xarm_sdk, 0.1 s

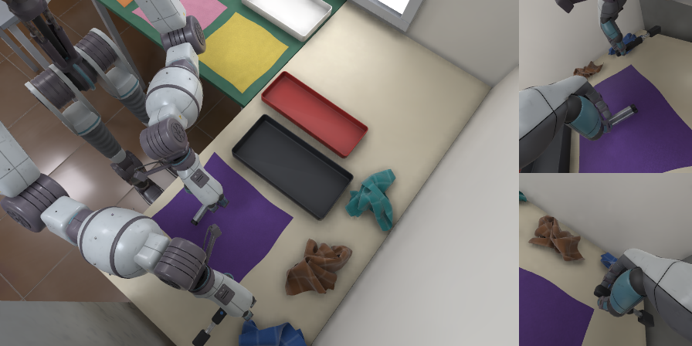R 727 -185 77, -1 0 -100, 100 -1 -1, 18, tips 22 38 153, 30 76 154, 6 77 154. L 502 -43 67, 0 0 -100, -100 -3 0, 4, tips 22 -45 152, 29 -70 154, 5 -69 155. Base. Camera 784 -165 1047, -22 27 -94, 78 63 0
right.set_servo_cartesian([726.6, -185.4, 77.2, -179.3, -0.2, 89.5])
right.set_gripper_position(131)
right.move_thumb(21.9, 37.7, 152.5)
right.move_index(29.6, 75.9, 154.0)
right.move_middle(5.7, 76.9, 154.3)
left.set_servo_cartesian([501.6, -42.8, 66.7, -180.0, 0.0, -88.2])
left.set_gripper_position(29)
left.move_thumb(21.6, -44.7, 152.3)
left.move_index(29.5, -69.5, 153.8)
left.move_middle(5.4, -69.0, 154.5)
base.move(0.0, 0.0, 0.0)

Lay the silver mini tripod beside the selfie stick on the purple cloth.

right.set_servo_cartesian([727.5, -184.9, 79.1, -179.4, -0.1, 89.5])
right.set_gripper_position(24)
right.move_thumb(24.1, 61.2, 144.5)
right.move_index(29.2, 60.0, 148.3)
right.move_middle(6.4, 68.1, 150.8)
left.set_servo_cartesian([499.1, -56.7, 59.7, -180.3, -0.7, -89.7])
left.set_gripper_position(0)
left.move_thumb(23.7, -66.7, 144.3)
left.move_index(29.1, -55.7, 148.0)
left.move_middle(6.1, -59.5, 149.7)
base.move(0.1, 0.1, 0.0)
